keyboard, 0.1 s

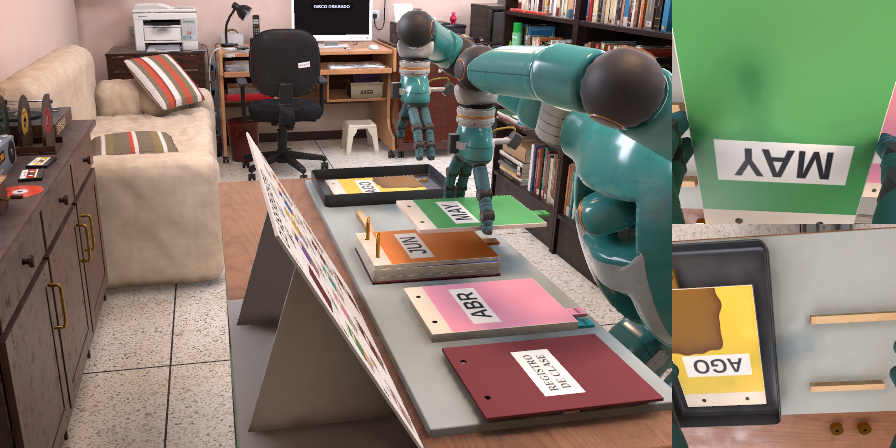R 156 348 1419, 1 100 1, 18 1 -98, 126, tips 0 -91 135, 12 90 136, -12 91 136. L 222 384 1121, 0 100 1, 17 1 -99, 126, tips 0 82 141, 12 -80 143, -12 -80 142. Base. Camera 488, 0 34 94, 100 0 0

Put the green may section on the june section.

L> a6
